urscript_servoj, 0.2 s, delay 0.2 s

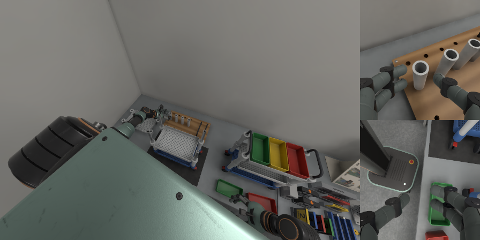R joints -34 14 135 36 -95 -7, 231 -168 216, -1 42 -91, 94 32 14, 30, tips 0 -24 145, 12 23 146, -12 23 147. L joints 8 30 51 89 -37 11, 563 446 98, 72 -26 -64, -35 -94 0, 37, tips 0 28 145, 12 -27 147, -12 -26 147. Torso joints 879. Base. Head 33 55. Camera 112 40 878, 48 31 -82, 55 -84 0
servoj([-0.5975, 0.2502, 2.3619, 0.6357, -1.6622, -0.1172]) # right
rq_move(195) # right
set_thumb([0.000, -0.024, 0.145]) # right
set_index([0.012, 0.023, 0.146]) # right
set_middle([-0.012, 0.023, 0.147]) # right
servoj([0.1476, 0.5212, 0.8932, 1.5512, -0.6415, 0.1974]) # left
rq_move(179) # left
set_thumb([0.000, 0.028, 0.145]) # left
set_index([0.012, -0.027, 0.147]) # left
set_middle([-0.012, -0.026, 0.147]) # left
set_torso([0.879])
set_base([0.000, 0.000, 0.0000])
set_head([0.5766, 0.9600])

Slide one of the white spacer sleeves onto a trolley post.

servoj([-0.5992, 0.2502, 2.3629, 0.6356, -1.6614, -0.1173]) # right
set_index([0.012, 0.024, 0.146]) # right
set_middle([-0.012, 0.023, 0.146]) # right
servoj([0.2209, 0.4875, 0.7822, 1.5614, -0.6440, 0.1213]) # left
set_thumb([0.000, 0.028, 0.146]) # left
set_middle([-0.012, -0.027, 0.147]) # left
set_base([0.000, 0.000, 0.0001])
